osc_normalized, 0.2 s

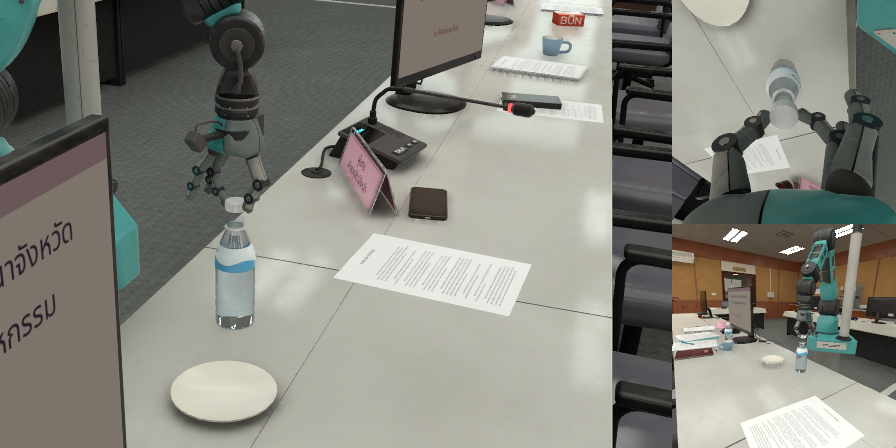R 166 326 197, 0 -1 -100, -87 -49 0, 25, tips 0 -21 121, 19 66 122, 0 19 123, -19 65 122. Camera 1225 -114 650, -80 46 -39, 48 88 5

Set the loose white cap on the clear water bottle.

[0.006, -0.001, -0.039, 0.000, 0.000, 0.000, 0.81, 0.000, 0.000, 0.000, 0.000, 0.000, 0.000, 0.000, 0.000, 0.000, 0.000, 0.000, 0.000]
